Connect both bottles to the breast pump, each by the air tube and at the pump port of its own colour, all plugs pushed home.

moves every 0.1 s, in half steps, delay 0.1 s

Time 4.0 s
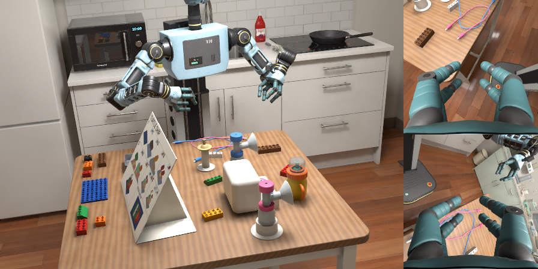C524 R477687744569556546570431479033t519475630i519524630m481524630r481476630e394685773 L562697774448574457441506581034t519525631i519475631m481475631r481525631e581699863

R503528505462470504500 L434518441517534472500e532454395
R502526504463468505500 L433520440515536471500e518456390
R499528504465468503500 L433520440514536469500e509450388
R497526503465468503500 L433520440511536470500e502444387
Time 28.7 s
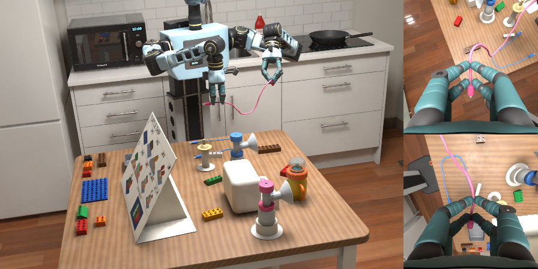C524 R507671703502600503510502401000t518498630i519513631m481509632r481492631e444638741 L568664743491580441402503520000t519507632i519492632m481491631r481509631e602659834

R507466525500532470500i500493497r500509496 L519482509
R509466526498532469500
R509468526495532469500
R510470528494532471500t500506498i500491497m500488495r500511496
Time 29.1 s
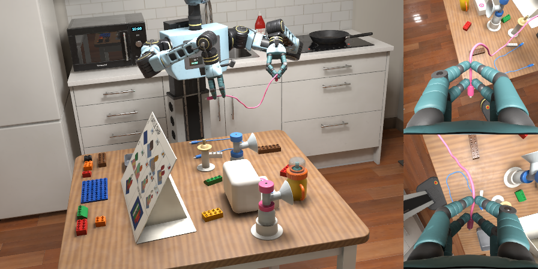C524 R509665707519598500492502400000t518498630i519514631m481510632r481492631e436640740 L572660745494577436401500510000t519507632i519492632m481491631r481509631e604658838

R510476528494532471500t500505498i500493497m500490495r500509496
R510484528493532469500
R510492528491532471500m500490496
R509496526490532472500
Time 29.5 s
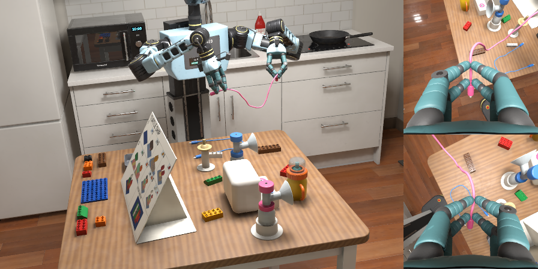C524 R511661711535593492474501403000t518498631i519514631m481510632r481492631e428643741 L572660745494577436400500510000t519507632i519492632m481492631r481509631e604658838

R510498528487530472500
R510498528487530472500
R510500528486530474500
R510500528487528475500
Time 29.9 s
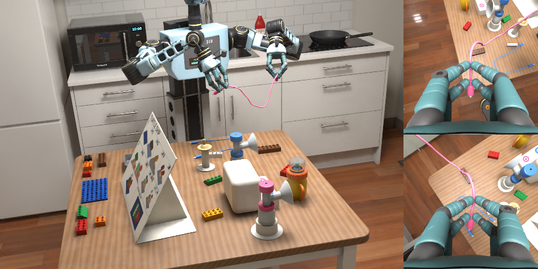C524 R513661715546586478457500410000t518498630i519514631m481510632r481492631e421647742 L572660745494577436400500510000t519507632i519492632m481492631r481509631e604658838

R508500524490522481500
R507500517492516485500
hold
R500500506
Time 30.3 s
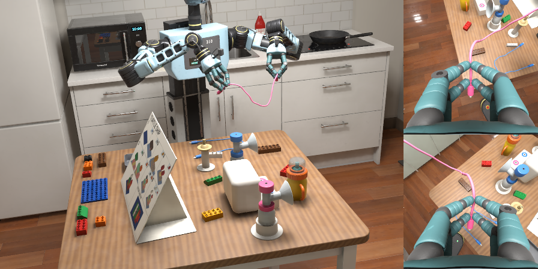C524 R515660718552578466444501417000t518498630i519514631m481510632r481492631e417650743 L572660745494577436400500510000t519507632i519492632m481492631r481509631e604658838

hold
hold
hold
B500502499
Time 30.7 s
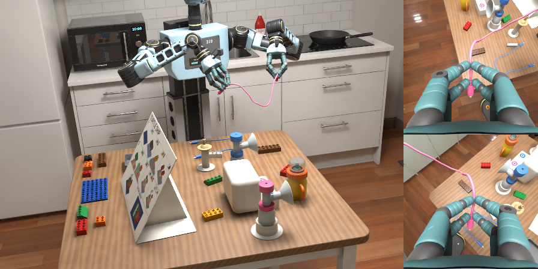C524 R515661718553577464443501418000t518498630i519514631m481510632r481492631e416650743 L572660744494577436400500510000t519507632i519492632m481492631r481509631e604658838

B500508494
B500518487
B500527480
R507498507499502501500 B500536474
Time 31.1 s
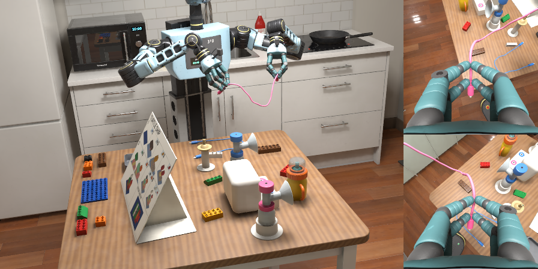C524 R515661719552577463441501419000t518498630i519514631m481510632r481492631e418650746 L573660744492577437401500513000t519507632i519492632m481492631r481509631e607658837

B501543469
B502550464
B502555460
B502559457
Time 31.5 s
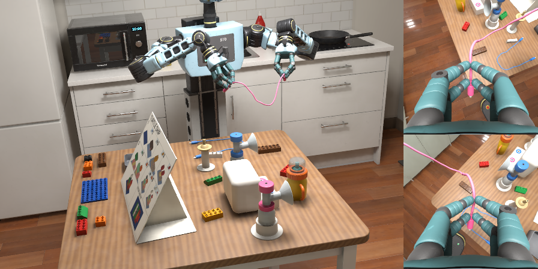C524 R521661725548577457432501426000t518498630i519514631m481510632r481492631e425650759 L581660743486577438403500523000t519507632i519492632m481492631r481509631e622658833

B502562455
B502564454
B502565453
B502564454
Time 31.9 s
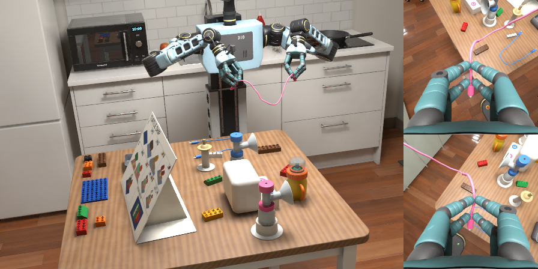C524 R529661731541577451423500436000t518498630i519514631m481510632r481492631e438650778 L591660741477577440407500536000t519507632i519492632m481492631r481509631e644658824

B502561456
B502557458
B502552462
B501546467
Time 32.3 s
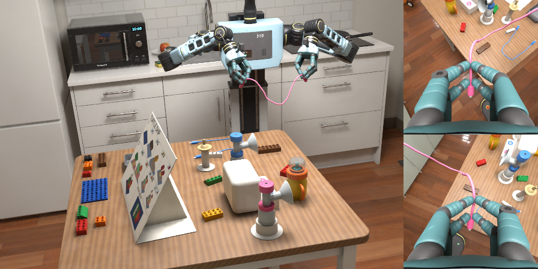C524 R537661735534577446415500447000t518498630i519514631m481510632r481492631e454650794 L600660737469577444412500548000t519507632i519492632m481492631r481509631e664658812

R496498502 B501539472
B500531477
B500522484
B500513491
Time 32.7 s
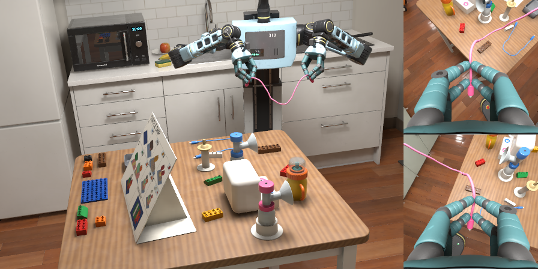C524 R543660737529577443411500454000t518498630i519514631m481510632r481492631e465650804 L605660734465577447416500555000t519507632i519492632m481492631r481509631e676658802

B500506495
B500507494
B501517488
B503529480
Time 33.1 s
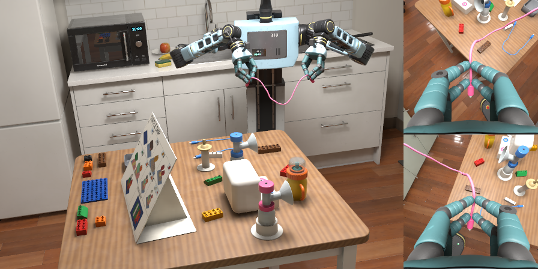C524 R542661737529577443410501456000t518498630i519514631m481510632r481492631e468650806 L605660733464577447418500557000t519507632i519492632m481492631r481509631e678658800

B504539472
B504548467
B504554462
B505558458
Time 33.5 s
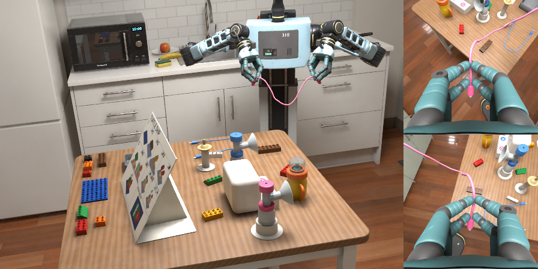C524 R550661738523577440407500464000t518498630i519514631m481510632r481492631e480650812 L612660728459577451423500564000t519507632i519492632m481492631r481509631e689658790

B506560457
B506561457
B506559458
B506554461
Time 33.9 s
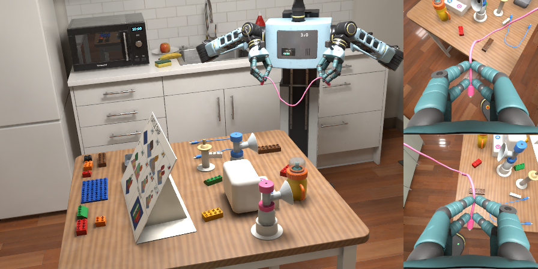C524 R559660738515577438403500477000t518498630i519514631m481510632r481492631e499650821 L619660720453577457432500573000t519507632i519492632m481492631r481509631e703658771

B505548465
B503541471
B502532477
B502521485
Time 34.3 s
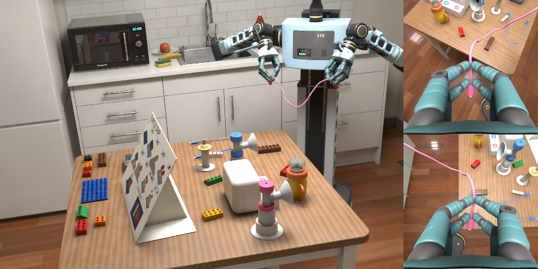C524 R566661736509577437401500487000t518498630i519514631m481510632r481492631e516650826 L624660712449577462440500580000t519507632i519492632m481492631r481509631e713658754

B501510493
B502506495
B505512490
B509523482
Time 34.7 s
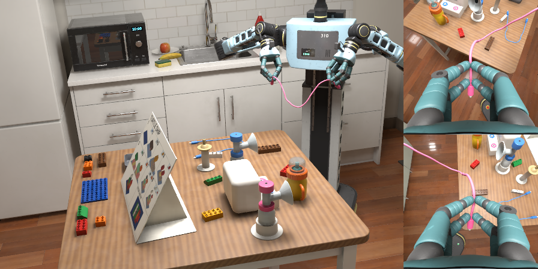C524 R566660737507577436401501490000t518498630i519514631m481510632r481492631e520650827 L623660711448577463442500582000t519507632i519492632m481492631r481509631e715658748

B513535474
B517544467
B521551461
B523556457
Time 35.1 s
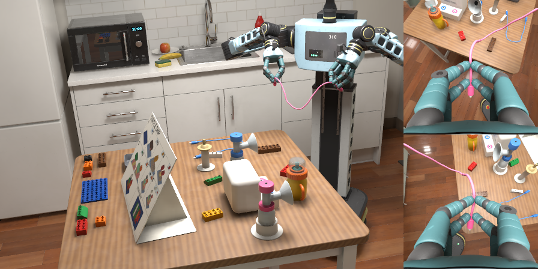C524 R570660731501577436400500498000t518498630i519514631m481510632r481492631e530650825 L625660700445577468449500586000t519507632i519492632m481492631r481509631e719658733

B524559454
B524559454
B523556456
B522552459
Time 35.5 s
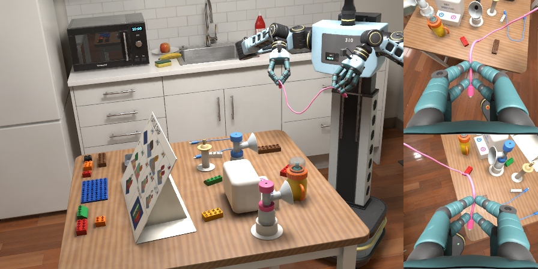C524 R573661722492577436401500512000t518498630i519514631m481510632r481492631e546650821 L623660684441577476462500592000t519507632i519492632m481492631r481509631e720658703

B519547464
B515539470
B511529477
B507518486
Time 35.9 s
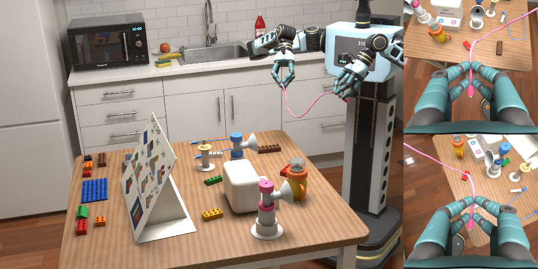C524 R574661714486577438403500523000t518498630i519514631m481510632r481492631e559650816 L620660671439577482472500596000t519507632i519492632m481492631r481509631e719658679

B503508494
B503504496
B506509492
B511517486
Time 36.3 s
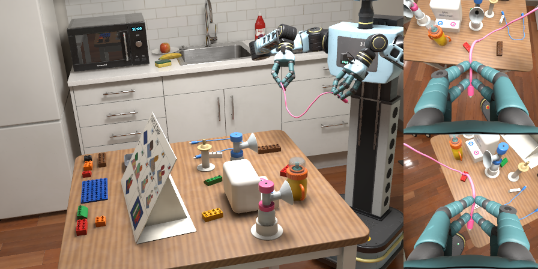C524 R574660714484577438403501525000t518498630i519514631m481510632r481492631e562650815 L618660670438577483474500597000t519507631i519492632m481492631r481509631e717658673

B515524480
B520531475
B524537470
B528541465
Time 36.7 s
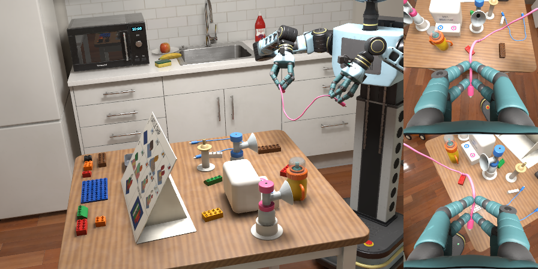C524 R572660707480577439405500531000t518498630i519514631m481510632r481492631e566650809 L613660660437577487480500598000t519507631i519492632m481492631r481509631e713658660

B531545461
B533549458
B536553455
B538555453
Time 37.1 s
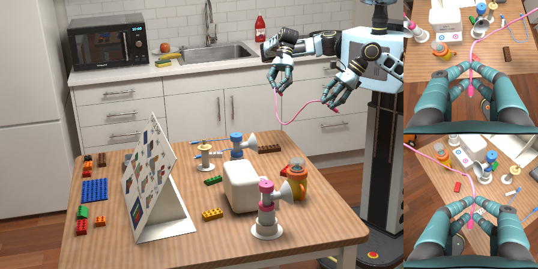C524 R567661698473577442410501543000t518498630i519514631m481510632r481492631e573650800 L602660646436577495493500600000t519507631i519492632m481492631r481509631e702658634

B539556452
B539557451
B539557451
B539556451
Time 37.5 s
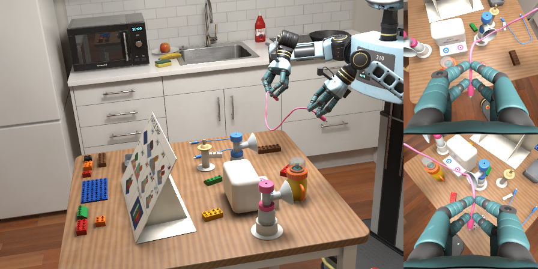C524 R559661686465577447417500556000t518498630i519514631m481510632r481492631e581650787 L587660630436577505508500600000t519507631i519492632m481492631r481509631e684658604

B538555453
B536553455
B533549459
B530544462
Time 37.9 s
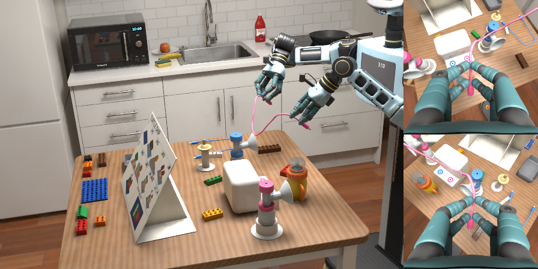C524 R550661676457577452426500567000t518498630i519514631m481510632r481492631e586650773 L570660616438577514522500598000t519507631i519492632m481492631r481509631e662658577

B527540466
B523535470
B519529475
B515523481
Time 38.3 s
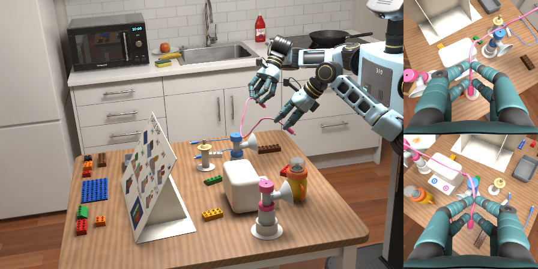C524 R543661670453577457433500574000t518498630i519514631m481510632r481492631e589650763 L557660609439577520531500595000t519507631i519492632m481492631r481509631e643658559

B510516487
B506509492
hold
hold
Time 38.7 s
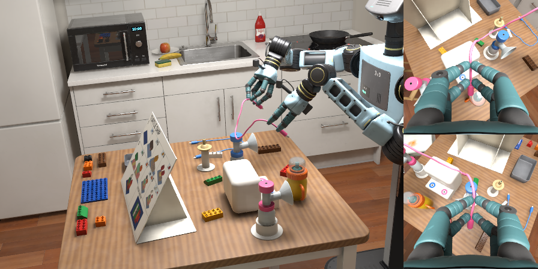C524 R541660668451577459435500576000t518498630i519514631m481510632r481492631e590650758 L552660607440577522535500594000t519507631i519492632m481492631r481509631e635658553

hold
hold
hold
hold
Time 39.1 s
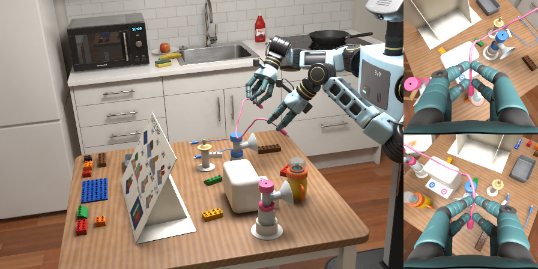C524 R541660669451577458435500576000t518498630i519514631m481510632r481492631e590650758 L552660607440577522535500594000t519507631i519492632m481492631r481509631e635658553

hold
hold
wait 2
R499500489497498506500 L498498485
R496500475493496510500 L492498464500500503500
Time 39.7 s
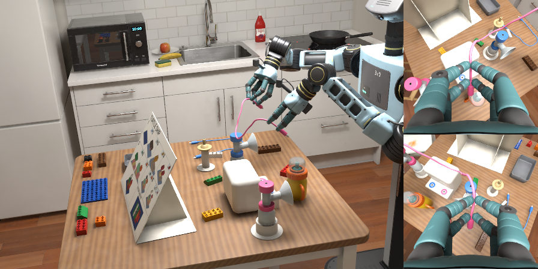C524 R541660669451577458435500576000t518498630i519514631m481510632r481492631e590650758 L552660607440577522535500594000t519507631i519492632m481492631r481509631e634658553

R492502449488494519500 L485498430502500507500
R489506428483492528500 L479498403505500512500
R489516413478490534500i500492497m500488495r500510496 L475500384510500522500
R490524406474488538500t500506497i500490496m500486494r500512495 L476500380512500532500
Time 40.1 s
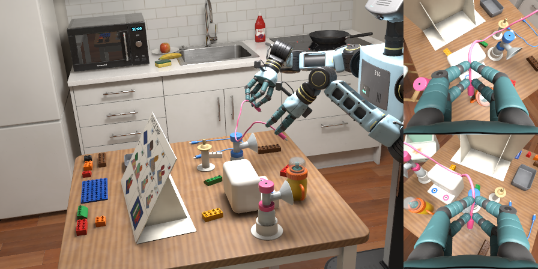C524 R539661662446570453433499575000t518498630i519514631m481510632r481492631e589652756 L549660598438575523535500594000t519507631i519492632m481492631r481509631e639658550

R495536404472488540500t500507496i500488495m500485493r500514493 L478500389513500539500
R500544406470488540500t500508496i500486495m500483492r500515493e504564469 L481500405515498543500
R508556408470488540500t500509495i500485493m500481491r500517491 L484500422515498546500
R512566412469486537500t500510495i500483493m500480490r500518491 L486500431515498546500
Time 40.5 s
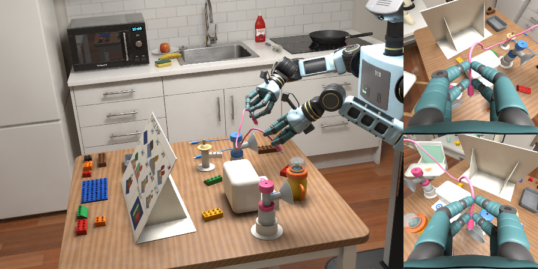C524 R537666646437549441430495571000t518498630i519514630m481510632r481492631e588661750 L545660579425559529535499594000t519507631i519492632m481492631r481509631e654659544

R518578414469486537500 L490500440517500547500
R521588417468486536500 L490500445517500547500
R524596425469488534500t500508495i500487494m500483492r500515492 L490502451517498547500
R526600435473490530500t500504498i500493498m500490496r500509496 L492502455518498546500
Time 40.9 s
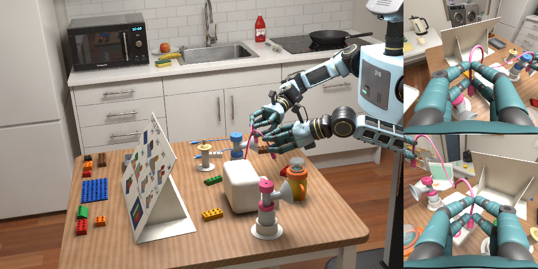C524 R539677631434524429426492567000t518498630i519513630m481509632r481493631e592677743 L543660568412534534536500593000t519507631i519492632m481492631r481509631e665660542

R523596453480492522500 L492504461517498544500
R517584472487494515500 L494510462515498540500
R511564488r500509496 L495524469510496531500
R507544498 L498536482508498521500
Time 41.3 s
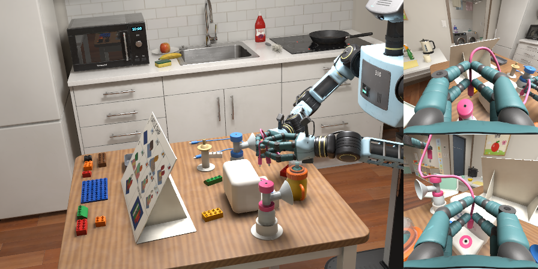C524 R542692621435506424424490564000t518498630i519513631m481510632r481492631e605695735 L541660561407508535535500594000t519507631i519492632m481492631r481509631e667670546

R504524501 L500536492
L500530500
L501518501
hold
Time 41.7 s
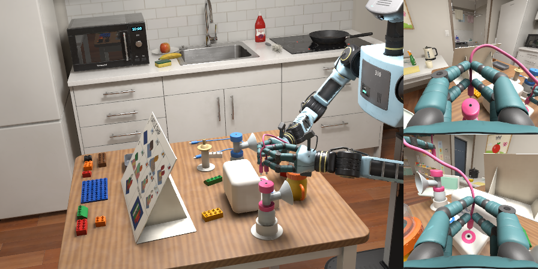C524 R543698620436504423424489564000t518498631i519513631m481510632r481492631e610699733 L540666558406498534534500594000t519507631i519492632m481492631r481509631e666681552

hold
hold
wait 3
R502498504 L503496505
L502496507
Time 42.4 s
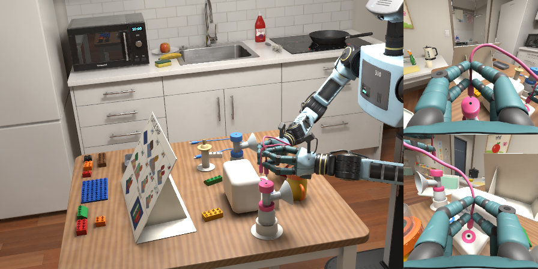C524 R543698620436504423424490564000t518498631i519513631m481510632r481492631e610699732 L540667558406498534534500594000t519507631i519492632m481492631r481509631e666682552

hold
R502498504
hold
hold
R501506501501500499500 L501506501500500503500
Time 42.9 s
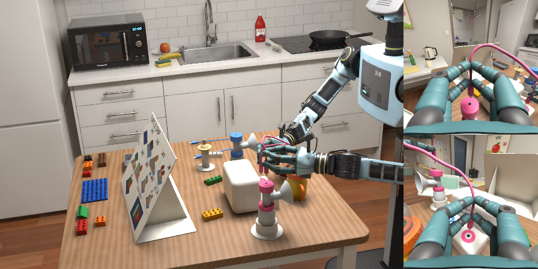C524 R543698621436504423424490564000t518498631i519513631m481510632r481492631e610699733 L540667559406498534534500594000t519507631i519492632m481492631r481509631e666682552

R501514501503502497500 L503516500499498504500
R501520501503502497500 L503522500500498506500
R503520503503500497500 L503522500
R503518503501500499500 L501520501500500503500
